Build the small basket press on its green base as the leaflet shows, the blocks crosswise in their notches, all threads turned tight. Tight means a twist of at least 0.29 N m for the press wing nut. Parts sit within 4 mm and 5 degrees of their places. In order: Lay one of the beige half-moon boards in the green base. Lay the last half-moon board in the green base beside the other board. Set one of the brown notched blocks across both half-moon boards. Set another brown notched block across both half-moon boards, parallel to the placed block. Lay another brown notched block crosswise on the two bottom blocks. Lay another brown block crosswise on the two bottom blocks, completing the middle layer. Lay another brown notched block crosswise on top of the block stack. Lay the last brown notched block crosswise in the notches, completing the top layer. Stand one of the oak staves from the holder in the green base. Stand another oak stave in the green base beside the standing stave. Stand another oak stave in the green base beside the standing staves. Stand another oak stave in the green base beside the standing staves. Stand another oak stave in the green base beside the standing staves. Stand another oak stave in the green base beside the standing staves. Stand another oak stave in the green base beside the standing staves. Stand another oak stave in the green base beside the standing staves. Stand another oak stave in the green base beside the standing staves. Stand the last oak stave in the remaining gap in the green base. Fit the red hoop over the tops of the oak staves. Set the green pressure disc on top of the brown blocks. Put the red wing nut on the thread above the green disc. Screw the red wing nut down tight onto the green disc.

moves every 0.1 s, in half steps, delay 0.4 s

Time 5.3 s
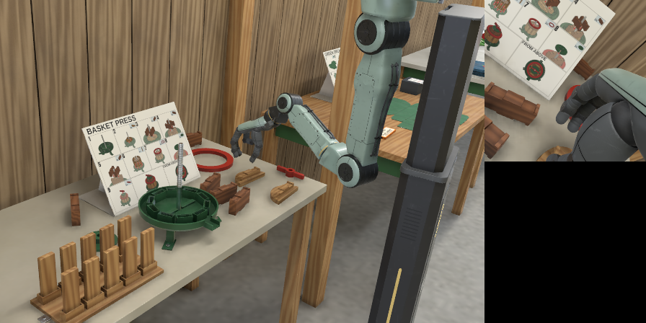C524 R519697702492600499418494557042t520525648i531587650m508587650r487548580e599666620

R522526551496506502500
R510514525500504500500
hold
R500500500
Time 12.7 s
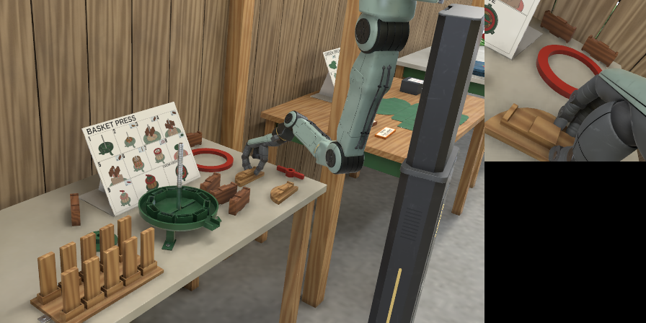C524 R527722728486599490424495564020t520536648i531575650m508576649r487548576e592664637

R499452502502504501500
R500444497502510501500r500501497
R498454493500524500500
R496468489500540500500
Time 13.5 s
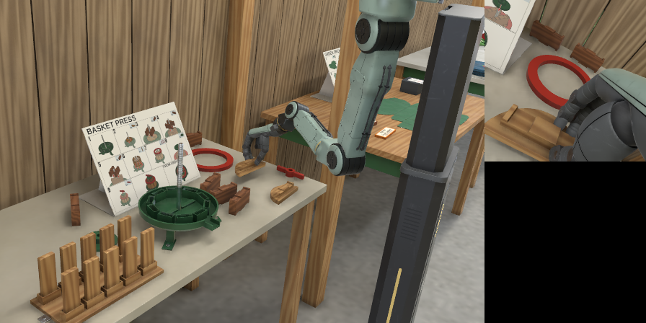C524 R527711728485599492430495572020t520536648i531575650m508576649r487550569e593665634

R498494490500552500500
R498496490500552500500
R499498489500552500500
R498500487500552500500
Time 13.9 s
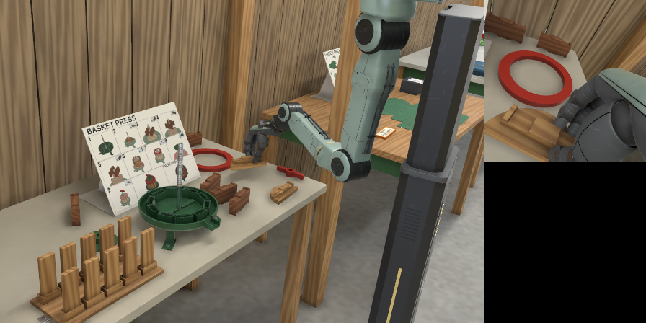C524 R526707725483598498462496592020t520536648i531575650m508576649r486552568e595666627

R498506487500552500500
R496510489499552502500
R496514489497552500500
R495516488498552499500
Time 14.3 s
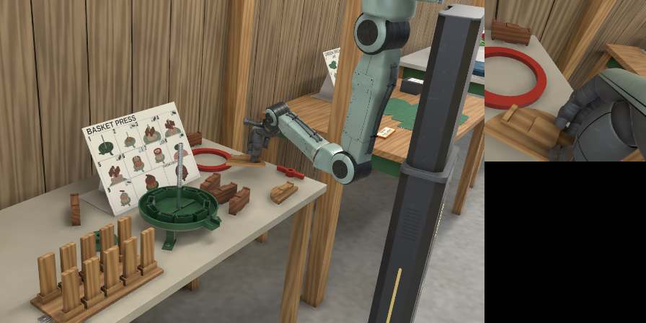C524 R526706723483598505501495600020t520536648i531575650m508576649r486552568e595666625

R493518486498552499500
R493518486497552500500
R491520489497546500500
R492526491497538500500
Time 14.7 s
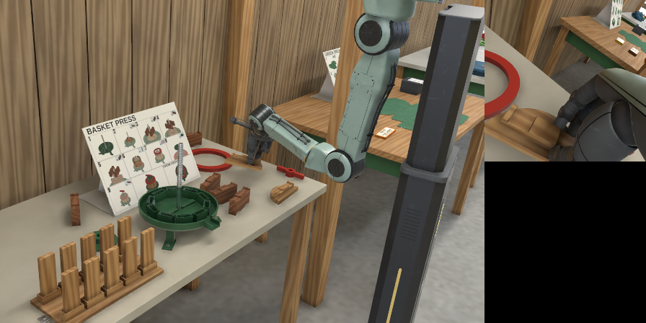C524 R526708721485598511541496591020t520536648i531575650m508576649r486552568e590665628

R495532493497522500500
R498538499
R500534500500502500500
R501526498500500500500
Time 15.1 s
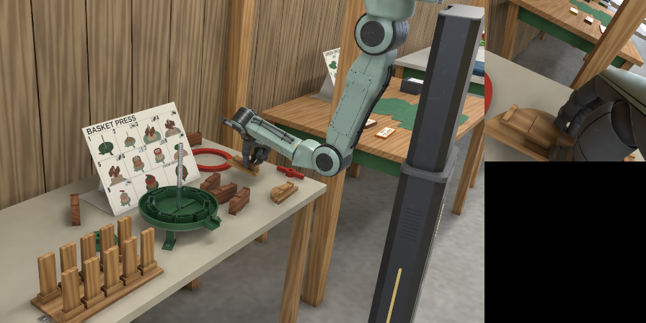C524 R525712718490598516572496569020t520536648i531575650m508576649r486552568e580664634

R500518500
R500510500
hold
hold
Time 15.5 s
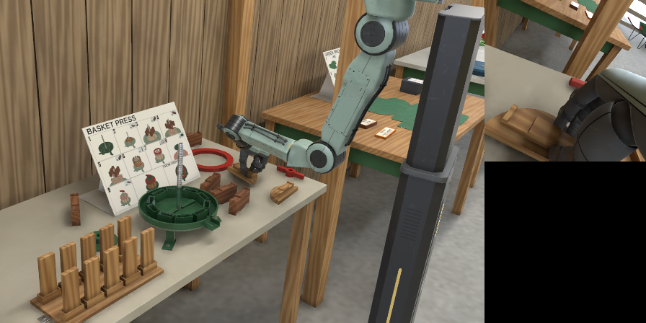C524 R524720717492598517579496561020t520536648i531575650m508576649r486552568e577663636

R500504500t502515496i499492498m500493498
Rt500501500i500499500m500499500
Rt500499500i500501500m500501500
hold
Rt500500499i500501500m500501500
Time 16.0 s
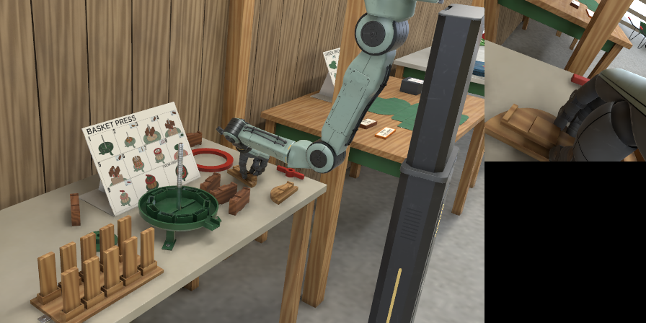C524 R524722717492598516579496561023t520535649i531576650m508576649r486552568e577663636

Rt500499500i500501500m500501500
Rt500496500i500505500m500505500
Rt500491501i500509500m500511501r500498505
Rt500488500m500513501r501497508
Rm500511501r501497508
Rt500498500m500509501r500499506
Rm501507502r500499504
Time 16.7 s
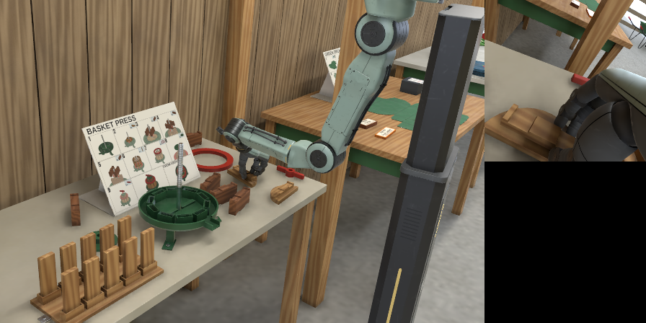C524 R524722717492598516579496561027t520533648i531580650m508579649r486552568e577663636

hold
Rt500502500r500500502
R500496500t500501500m500499501
R500482500m500495500
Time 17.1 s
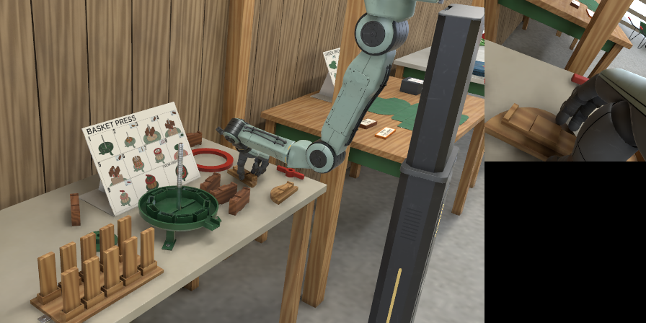C524 R524722717492598516579496561046t519523648i531586650m508590649r486549577e577663636

R500468500m500493499
R501458498
R507454498500492500500
R517462493500476500500
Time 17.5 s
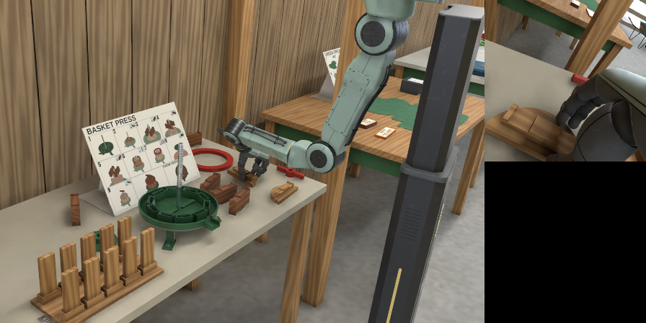C524 R524722717492598516579496561045t520525649i531586650m509593651r486549580e577663636

R526474488500462500500
R527484487500452500500
R527490487501448498500
R528494489501448498500
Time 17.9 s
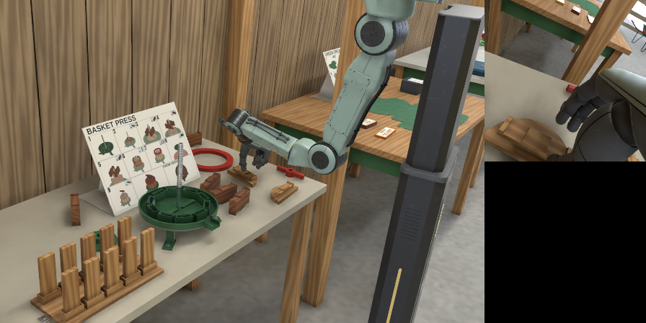C524 R525712717491598516576497565042t520525649i531586650m509587650r486549580e578663635

R525498490500448500500
R525500490502448501500
R525500490502448501500
R525498490502450501500
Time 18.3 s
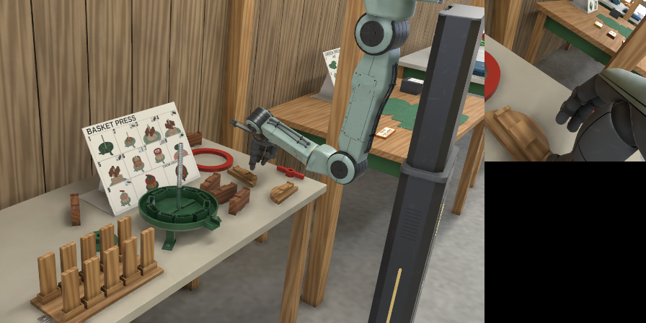C524 R532709714486599510542496591042t520525649i531586650m509587650r486549580e595666623

R525498490502452501500
R525500490500456500500
R523500491500458500500
R525502490502458501500
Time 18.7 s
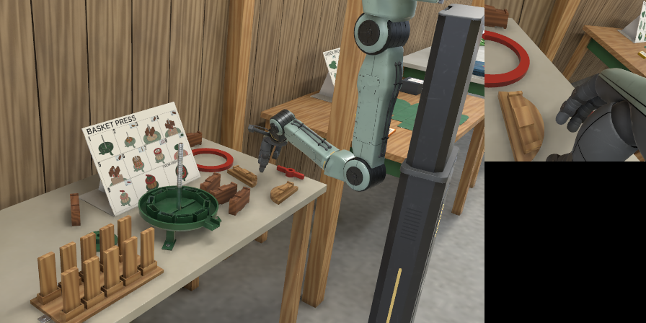C524 R536709711483598505508496600042t520525649i531586650m509587650r486549580e603666615

R526500488502458501500
R529500488501458498500
R530502486501458498500
R532504485500456500500
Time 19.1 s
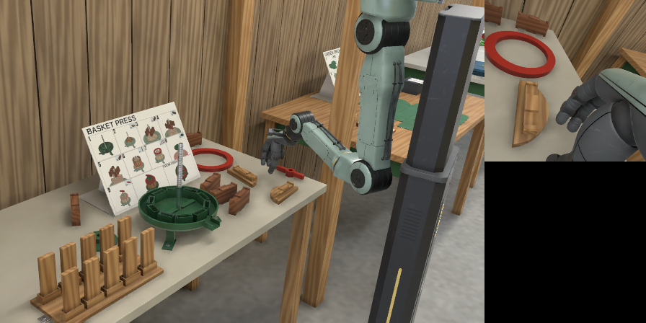C524 R541709709482598499474496596042t520525649i531586650m509587650r486549580e606665608

R540504481498454499500
R548506478498452499500
R547506477500458500500
R540506479500468500500
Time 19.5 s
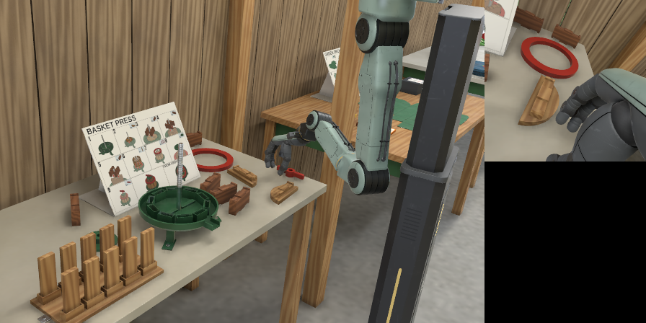C524 R548709706483598495444495583042t520525649i531586650m509587650r486549580e604665605

R524506484498480499500
hold
R503500500
hold
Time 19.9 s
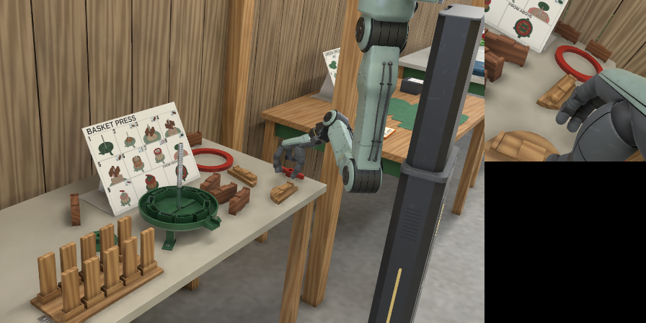C524 R558710701485598491420494560042t520525649i531586650m509587650r486549580e600665606

Ri500499500
R496510502t500503500i500496500m500496500
R489524506498498499500t500504500i500494500m499495500
R488534508498496499500t500505500i500494500m500495500
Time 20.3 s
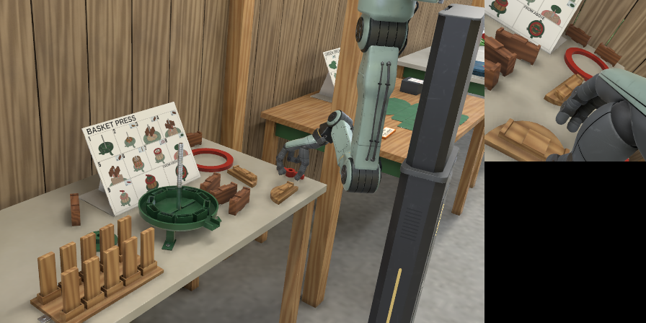C524 R560710699486598489417494555042t520525649i531586650m509587650r486549580e599665607

R495536506t500504500i500494500m500495500
R499536502t500504500i500494500m500495500
R501536498t500504500i500494500m500495500
R501528498t500504500i499494500m500495500
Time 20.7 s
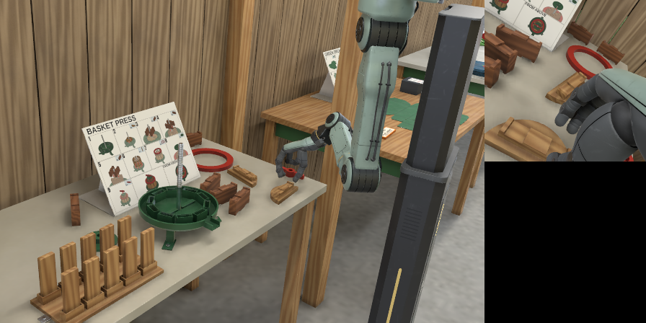C524 R559714700487598488416495554035t520528649i531582650m508583650r486549580e599665609

R500512500t499500500i499497500m500495500
Ri499499499m500495500
Rt499503500i500496499m500499500
Rt500514497i499492498m499496498r500500498
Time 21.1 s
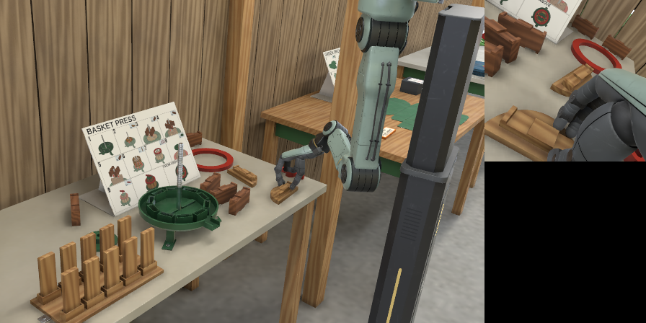C524 R558722700487598488416496554024t520532649i531575650m508577650r486549580e599665610

Rt502525493i498487496m499492496r500500496
Rt502530490i498485495m499488495
Ri498484494r500500496
Rm499488494r500500497
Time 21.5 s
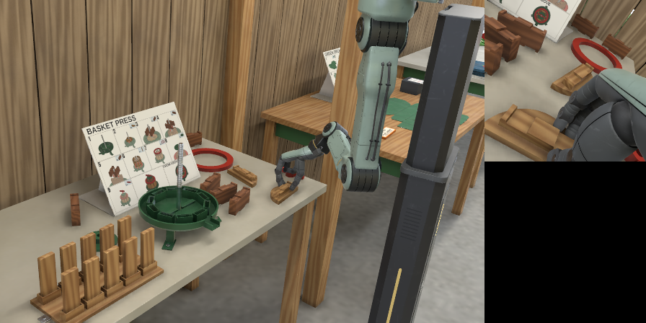C524 R558722701487599489416495554023t520532649i531574650m508574650r486549580e599665610

R500494500m499488495r500500497
R500478500r500501497
R496458499
R491444498502500501500r500501497
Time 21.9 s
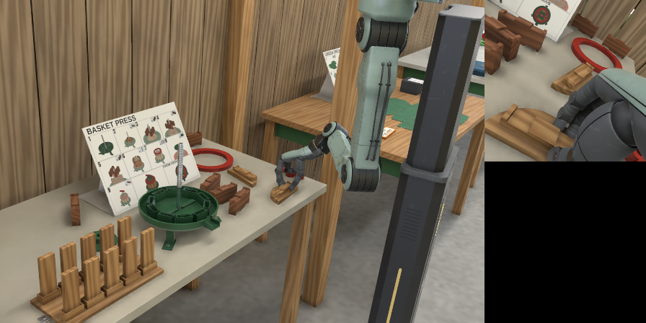C524 R558722701487599488416495554020t520534649i531573650m508573649r486549575e599665609

R468442488
R433446479r500501497
R410452473
R404458470499502502500
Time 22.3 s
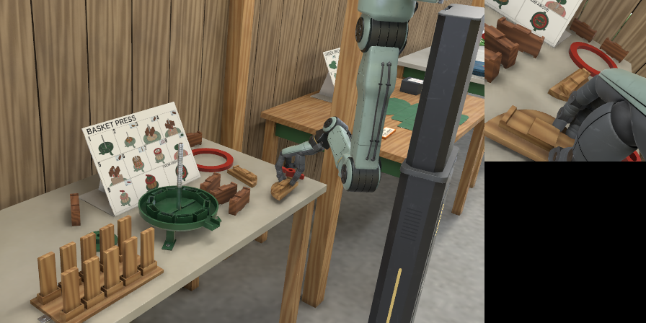C524 R558716700487599489416495554020t519534649i531573650m507573649r486550571e599665609

R403462469
R403468469
R401472470499502502500t504529491r500501499
R400476466
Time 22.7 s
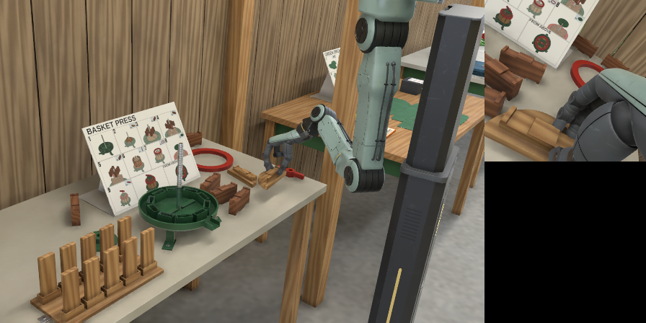C524 R542704696488599489416495554020t519534649i531573650m507573649r486551568e601665609

R397478464499502502500
R395482459497504503500
R393484455
R394490451500502503500
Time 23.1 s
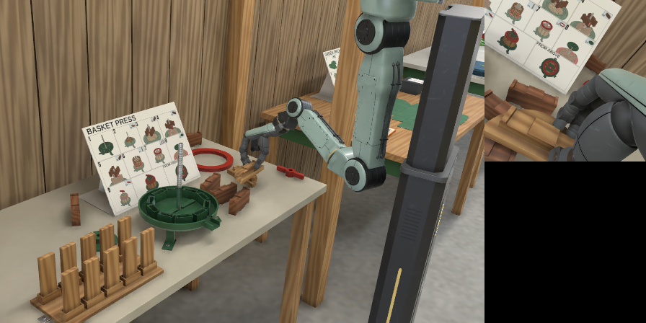C524 R521698689488599489417496555020t519534649i531573650m507573649r486551568e603666613

R398492446499504502500
R401496441
R406500435499502502500
R414504425
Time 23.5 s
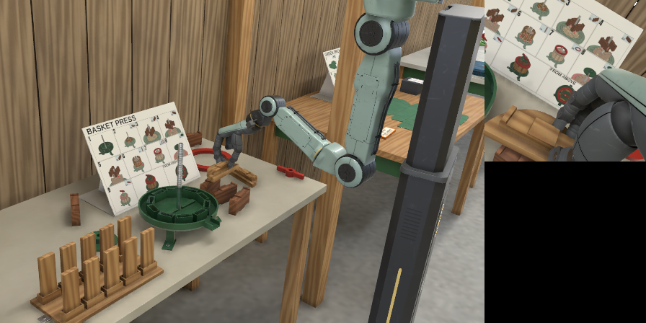C524 R497694679488599488418496557020t519534649i531573650m507573649r486552567e597666621

R420508418499502502500
R431510409
R448512407
R468512427t505529490i497484495
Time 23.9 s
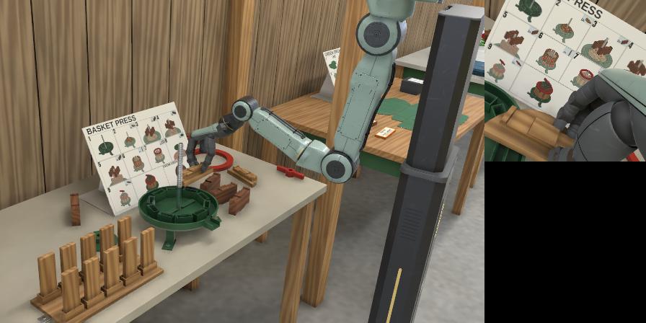C524 R476694666487598488419497559020t519534649i531573650m507573649r486552567e587665626

R482510453
R493504478
R500498494499500502500
R500498500
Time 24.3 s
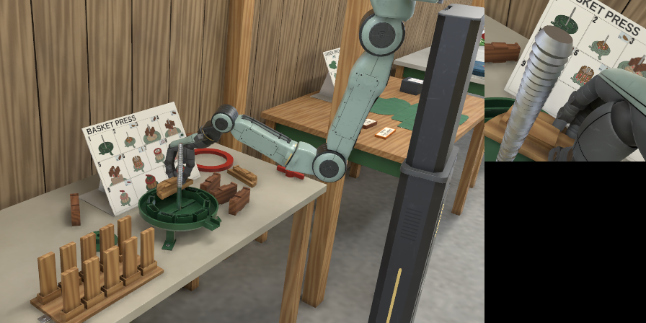C524 R462696646487598488420497560020t519534649i531573650m507573649r486552567e579664624

R500500500499500502500
hold
hold
R503500500
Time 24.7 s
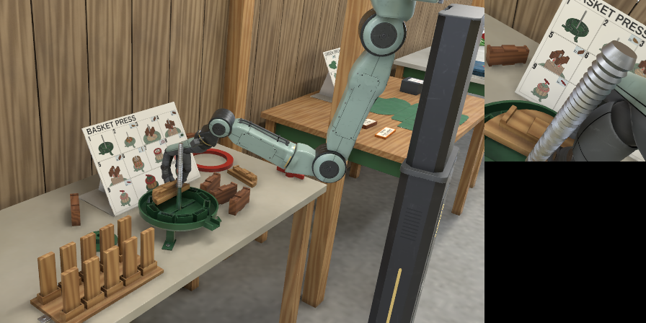C524 R461697642487598488420497560020t520534649i531573651m507573649r486552567e578664623

R506502500500502500500
R508504497
R510506495499502502500
R510510495
R508514497
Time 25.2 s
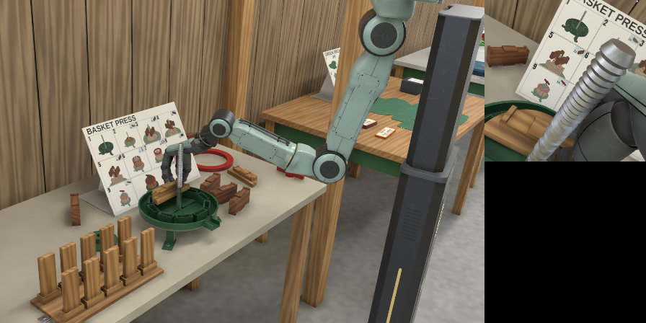C524 R461697642486598487420497560020t520534649i531573651m507573649r486552567e578664623

R504518498
R502522501t504529490i497483494m500488495
R502526501
R500526500
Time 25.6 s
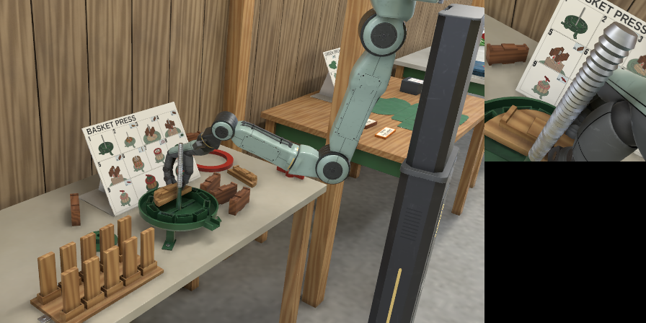C524 R462699641485598487421496561020t520534649i531573651m507573649r486552567e581664623

R500518500
R500512500
hold
hold
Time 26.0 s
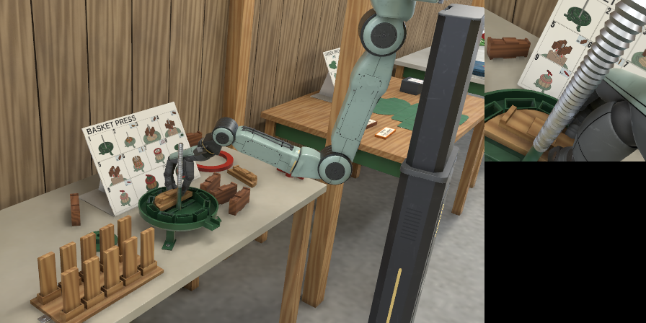C524 R463704641486598487421496561020t520534649i531573651m508573650r486552567e582665622

R502504501
hold
R500500500500500500500
hold
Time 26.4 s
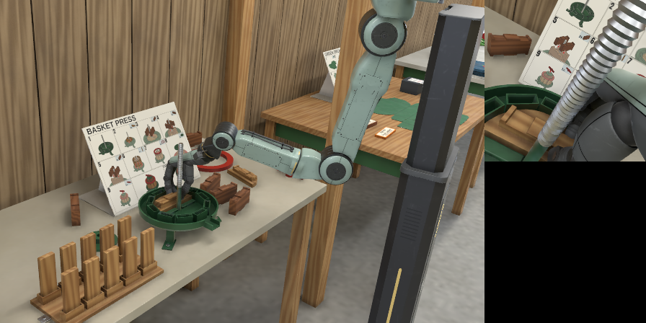C524 R463707640485598487421496561020t520534649i531573651m508573649r486552567e582665622

hold
hold
hold
hold
hold
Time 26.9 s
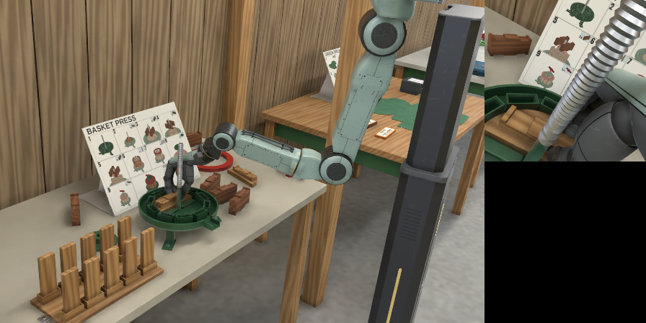C524 R463707640485598488421496561020t520534649i531573651m508573649r486552567e583665622

hold
Rt503528491m499490496
R500500500500500500500t501514496i498492497m500495498
Rt501500500i500501500m500499500
Rt500499500m500501500
hold
Rt500501500i500501500m500502500
Rt500500499i500502500m500502500
Rt500496499i500506499m500507500r500499501
Ri500507499m500509500r500498506
Rt499498500m500510501
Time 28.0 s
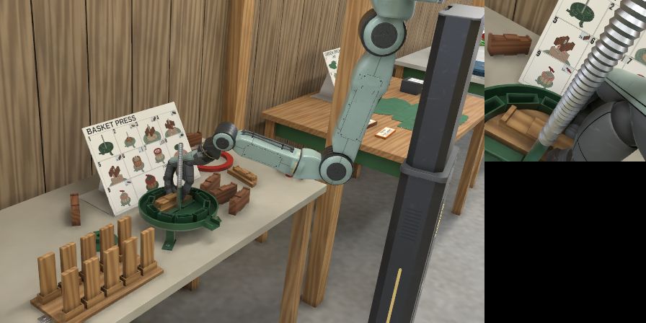C524 R463707640485598488421496561024t520531649i531574651m508574649r486552567e583665622

Rt499501500i499502500m499509502r500499506
Rt499503500r500499506
Rt500503500m499508502r500499506
R500492503
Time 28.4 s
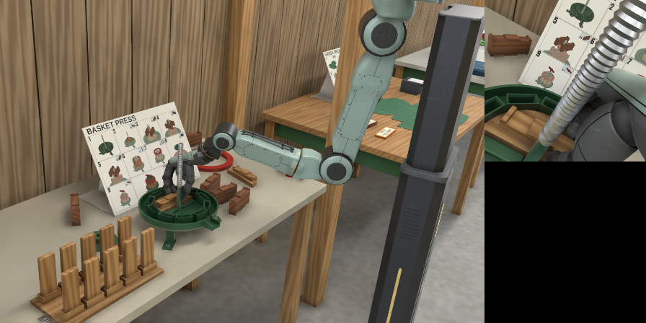C524 R463706640485598488421495561031t520528648i531579650m508577648r486550569e583665622

R502474504498502499500m500508503
R499460504r500500501
R499454502m501498500
R500466500m501495499
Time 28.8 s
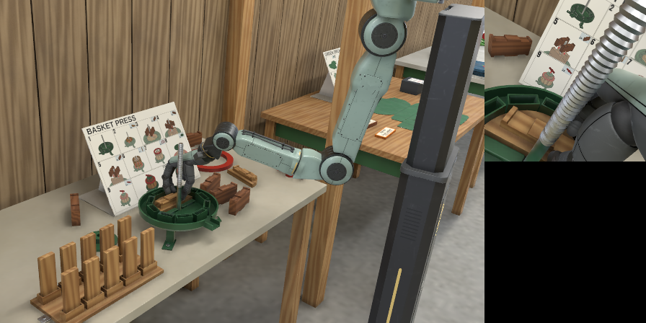C524 R463706640485598488421495561032t519530648i530582650m508581648r486549578e583665622

R500484500m500495499
hold
hold
R502502504501498498500t500499500i500501500
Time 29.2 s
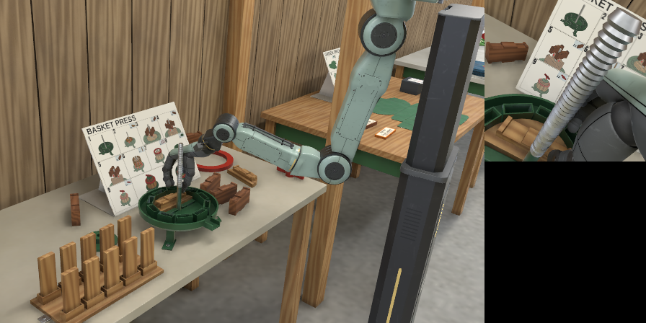C524 R463699641485598487421496562034t520531648i530581650m508587651r486549580e581665623

R513502525501490498500t500495500i500504500m500504500
R528504548501482498500i500505500m500505500
R539508571503472497500
R547510586503466497500
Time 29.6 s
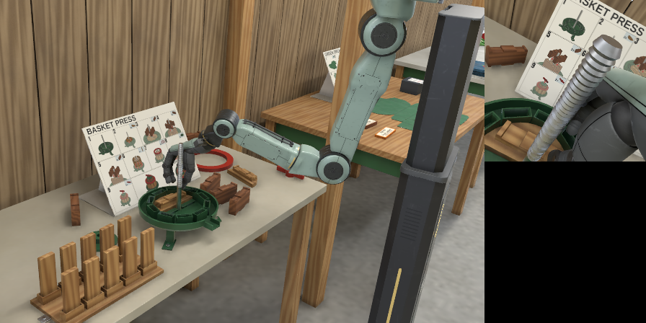C524 R463697641485598487421496562032t520531648i530581650m508582650r486549580e581665623

R551512591503464497500
R551514591505462497500
R549514593505460497500
R551514594505460497500
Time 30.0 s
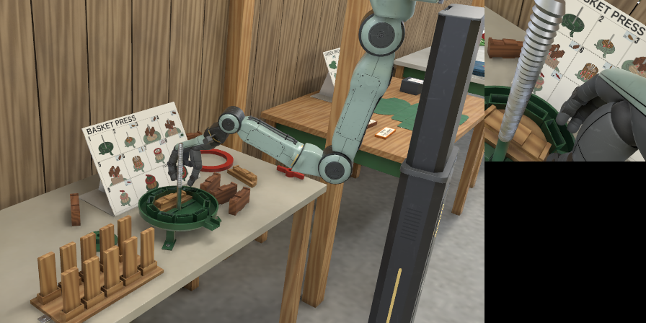C524 R470698653490599487412497547041t519526648i530586650m508587650r486549580e585665625

R551514597507458498500
R553516598508456497500
R553516601508456497500
R553516601507456498500
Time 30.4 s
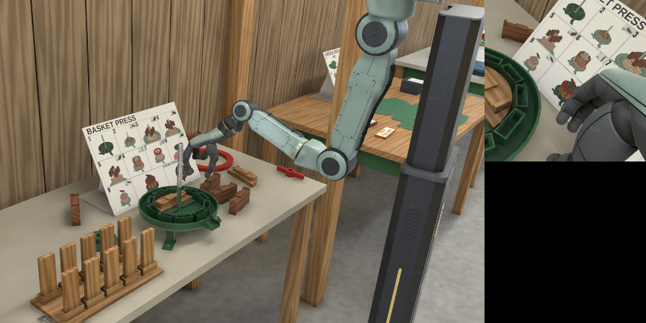C524 R480701671494599487403497523042t519526648i530587650m508587650r486549580e584665630

R553516601507454498500
R554516600508454499500
R551514597508456499500
R551514591506458500500
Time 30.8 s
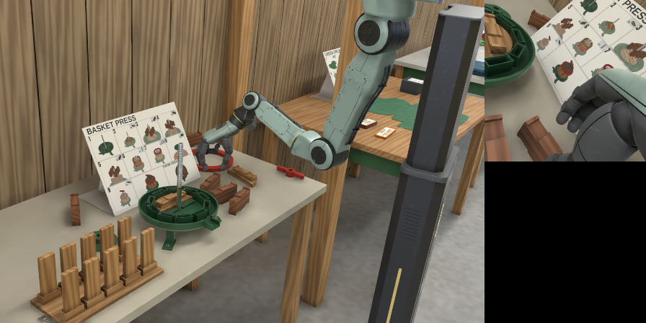C524 R492704693499600492401498489042t519526648i530587650m508587650r486549580e579662642

R546512582506462500500
R537508564506470500500
R524504542504480501500
R511502520503490500500
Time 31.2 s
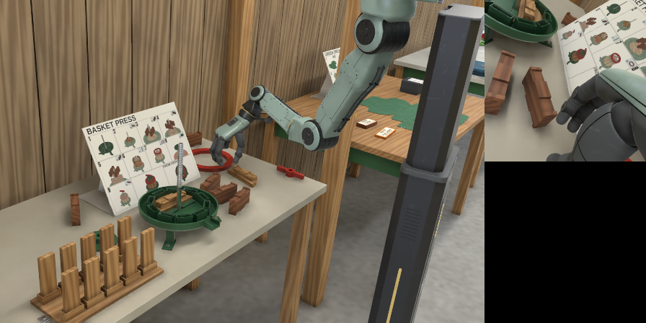C524 R504708715501600497410499456042t519526648i530587650m508587650r486549580e574654662

hold
hold
hold
R498516499t500503500i500498500m500497500
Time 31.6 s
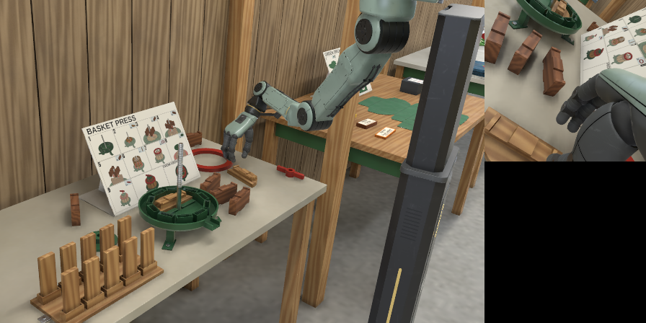C524 R513710730499600500424499435042t519526648i530587650m508587650r486549580e571644677

R498534499t500505500i500495500m500495500
R498538499t500505500m500495500
R497536500t500504500i500495500m500494500
R500536500t500503500i500495500m500495500
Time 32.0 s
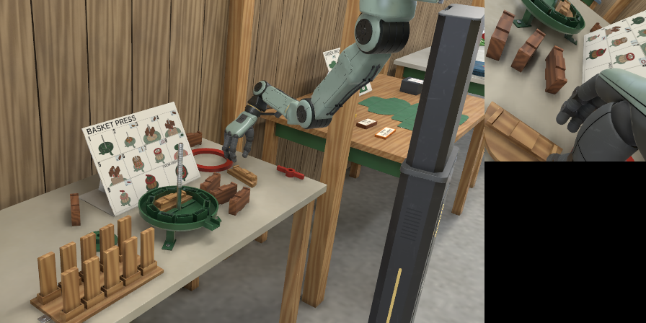C524 R513710730500600500424500435042t519526648i530587650m508587650r486549580e570644677

R501534498t500503500i500495500m500494500
R501520498t500503500i500495500m500494500
Rt500499500i500495500m500494500
Ri500495500m500500499
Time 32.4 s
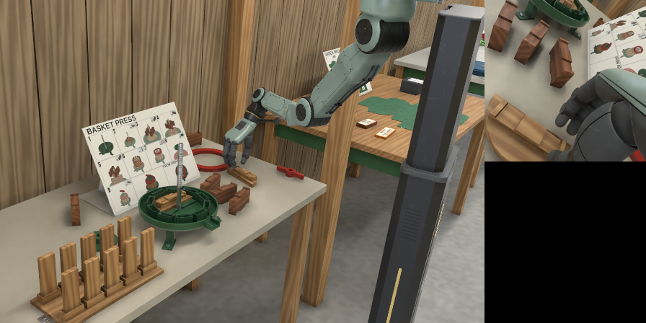C524 R513718730500600500424500435031t520531648i530581650m508581650r486549580e570643679

Rt500506499i500498499m500497499
Rt501518496i499495498m500494497r500500497
Rt502527492i498490496m499488495r500500496
Rt503528491i498488496m499487494
